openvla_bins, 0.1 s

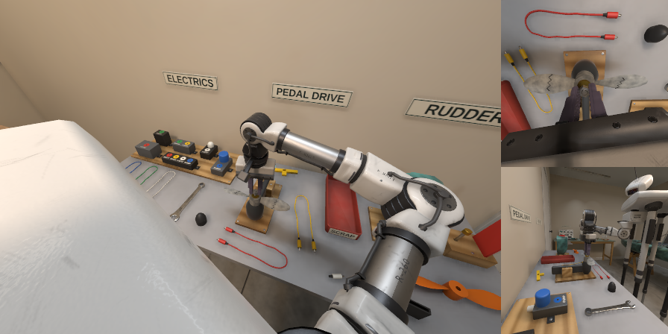R 16 76 598, 1 77 64, -99 -10 13, 16. Base. Camera 601, 0 -77 -64

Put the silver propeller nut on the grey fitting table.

128 128 128 128 128 128 26 128 128 128
